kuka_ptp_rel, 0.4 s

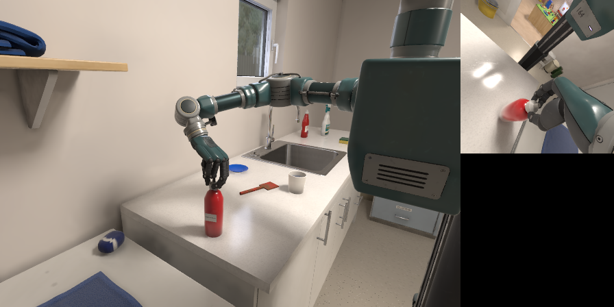R joints 91 16 -102 77 128 -94 -124, 459 27 1079, 0 10 -99, -100 -2 0, 17, tips 17 26 124, 23 62 125, 5 55 124, -11 42 56, -22 42 51. Torso joints 835. Camera 40 545 1375, 55 -78 -29, -81 -58 3

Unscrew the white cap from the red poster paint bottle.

PTP_REL {A1 2.04, A2 -7.05, A3 -2.55, A4 -1.27, A5 -8.64, A6 -11.53, A7 -25.89}
GRIP(2.4)
SET_torso({t1 -3.8})
